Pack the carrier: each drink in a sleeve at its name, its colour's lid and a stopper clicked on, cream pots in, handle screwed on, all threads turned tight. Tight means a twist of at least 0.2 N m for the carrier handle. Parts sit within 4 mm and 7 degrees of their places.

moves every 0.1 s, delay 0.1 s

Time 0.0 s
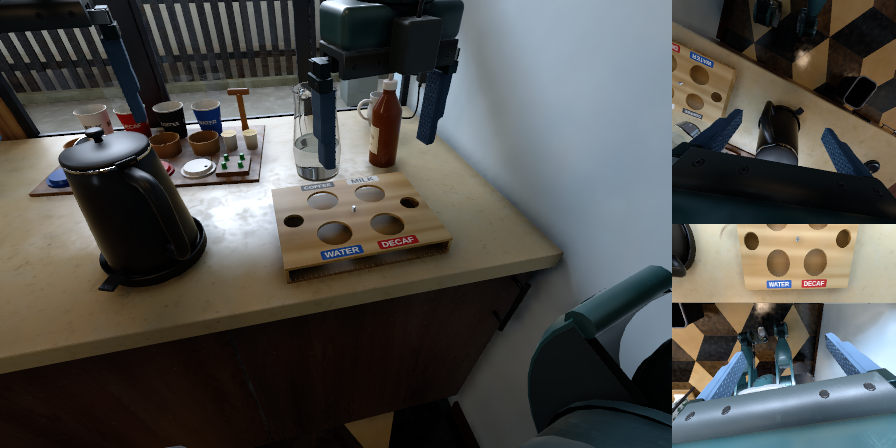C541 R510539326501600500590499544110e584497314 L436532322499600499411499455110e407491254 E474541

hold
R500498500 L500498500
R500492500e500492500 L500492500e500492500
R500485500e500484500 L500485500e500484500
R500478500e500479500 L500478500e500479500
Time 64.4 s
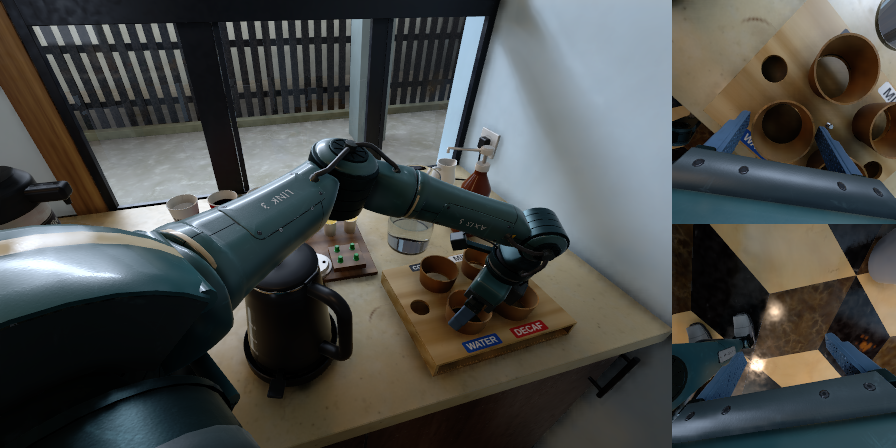C537 R574736179500600500572500431110e578606167 L561621348480597517565500576090e499546339 E544537

L494462502500501500503
L484455507
L473457513501502501500
L462464519501504502500
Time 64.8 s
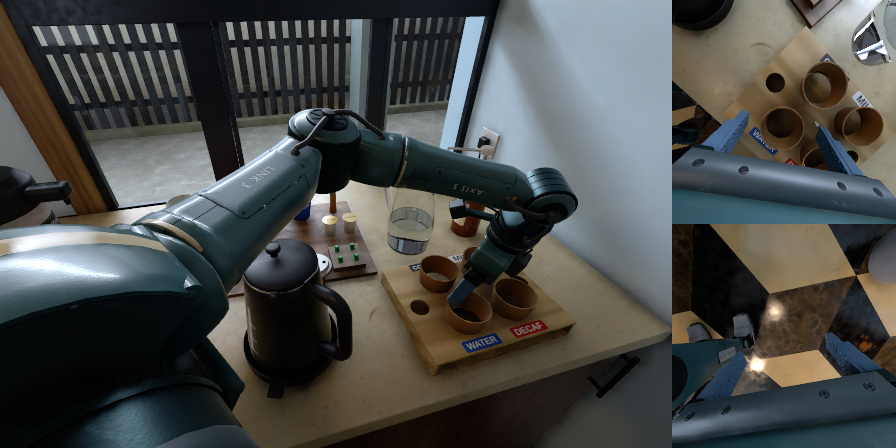C537 R574736179500600500572500431110e578606167 L554604351480596518567500575093e491537343 E544537

L456472522501505502500
L452480524501506502500
L450485525502506502500
L449490525502506502500e451491504
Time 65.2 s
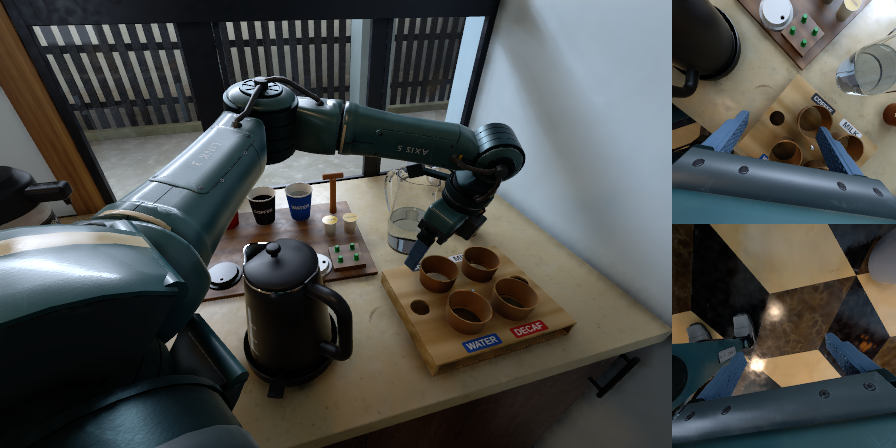C537 R574736179500600500572500431110e578606167 L532594362480595522573500568093e471531348 E544537

L449493526502506502500
L449496525502506502500
L449497526502506502500
L448499526502506502500
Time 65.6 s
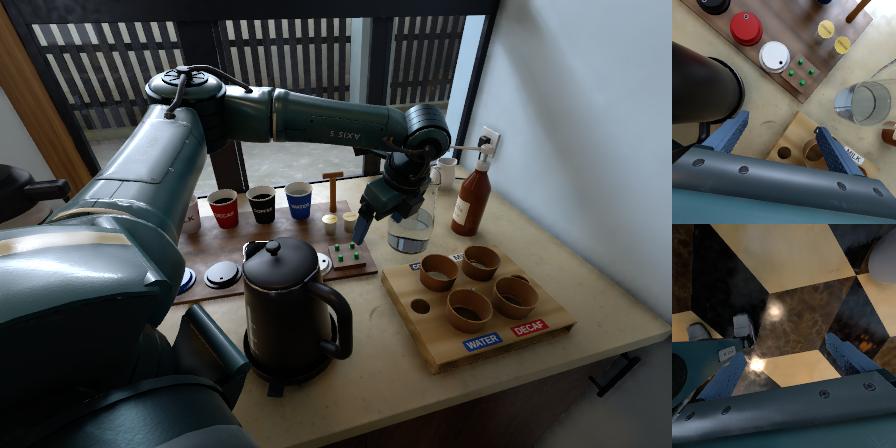C537 R574735179500600500572500431110e578606166 L510591373480594527579500561093e449530347 E544537

L449501526502506502500
L449501526502505502500
L449501526502505502500
L449501526502506501500
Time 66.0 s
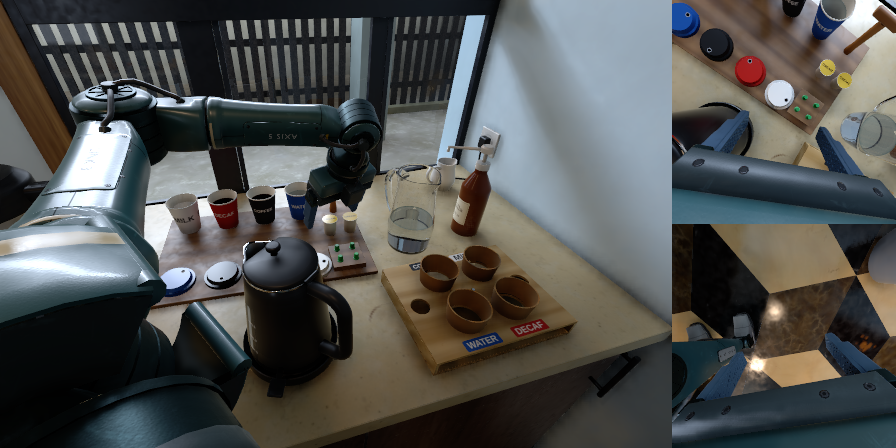C537 R574735179500600500572500431110e578606166 L488592384480593531584500554093e430534342 E544537

L449501526503506501500
L449501526503506501500
L449502526503506502500
L449502526502506502500
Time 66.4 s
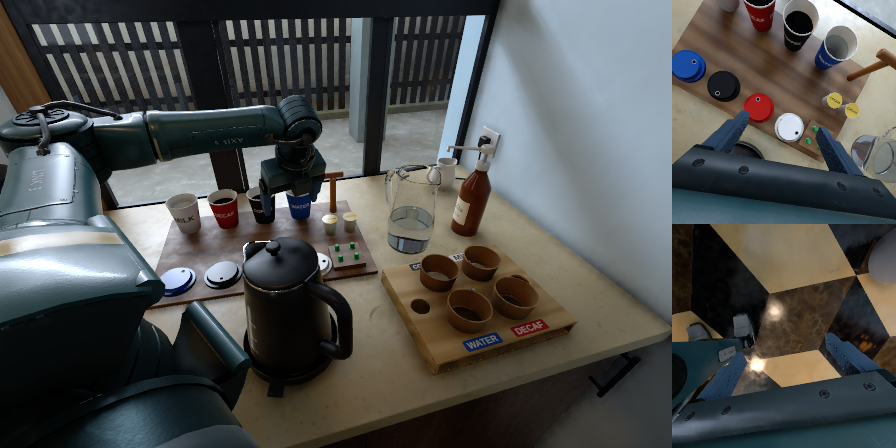C537 R574735179500600500572500431110e578606166 L469592393482592535588500547093e416539334 E544537

L449501526502506501500
L449501526503506501500
L448502526503506501500
L449501525503506501500
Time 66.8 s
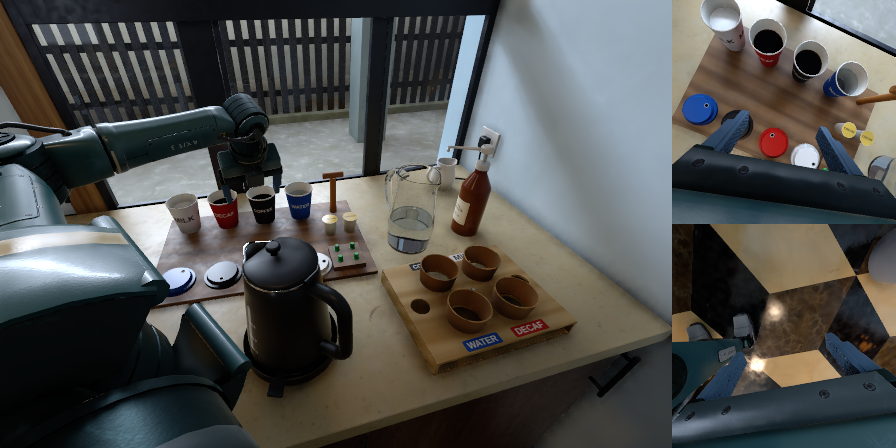C537 R574735179500600500572500431110e578606166 L447593404484590540592500539093e407542326 E544537

L450501525503506501500
Re499500500 L450501526503506502500e493506492
L449501526503506501500
L450503526503506501500
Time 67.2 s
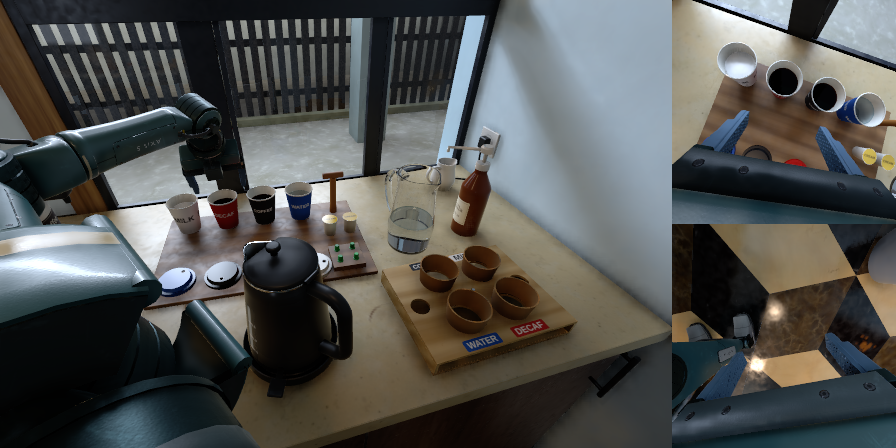C537 R574736179500600500572500431110e578606166 L425593415486589544595499531093e403544322 E544537

L449505525502506501500
L451508526502506501500
L453513524502505501500
L460519521502503501500
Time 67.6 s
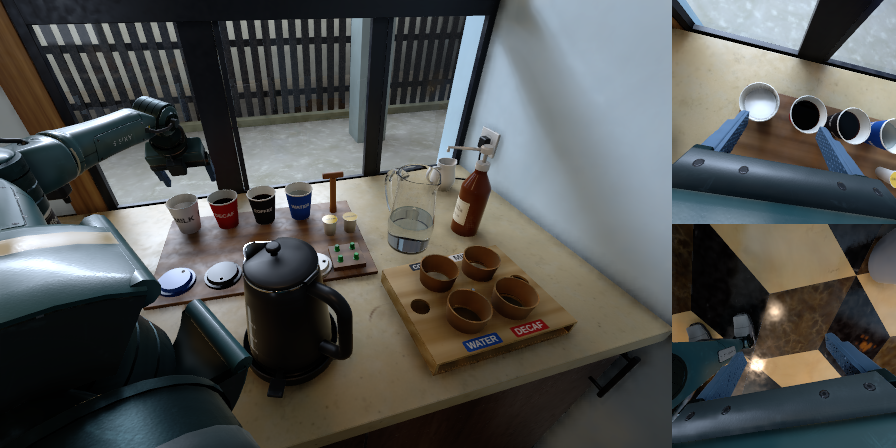C537 R574736179500600500572500431110e578606166 L404597426489587547597500523093e406543325 E544537

L468523517502502500500
L482521511
L492516505501501501500
L499509502
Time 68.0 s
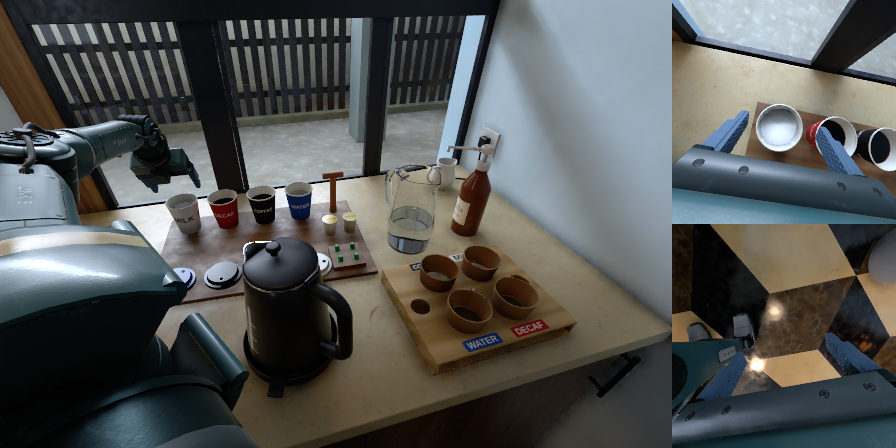C537 R574736179500600500572500431110e578606166 L395606430490587549598499520093e412542331 E544537

hold
L501501500
hold
hold
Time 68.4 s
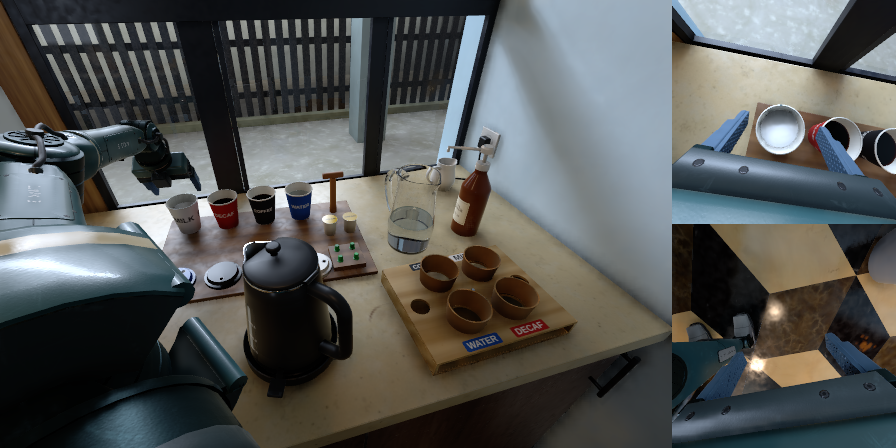C537 R574736179500600500572500431110e578606166 L395607431490586549598500520093e412542331 E544537

hold
L500506500
L500512499500499500497
L500517499
L500519500500500500497
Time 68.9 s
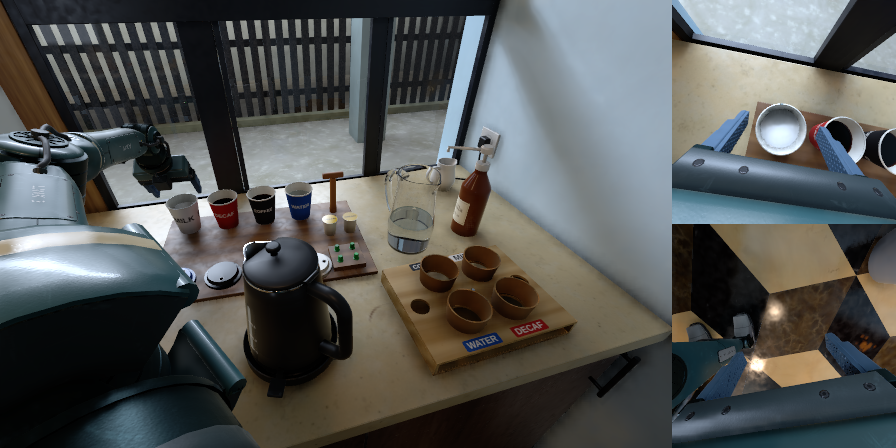C537 R574736179500600500572500431110e578606166 L395611430490586549598500521090e414543332 E544537

L499517500500500500497
L500512500500500500497
L500506500500500500497
L500502500500500500497
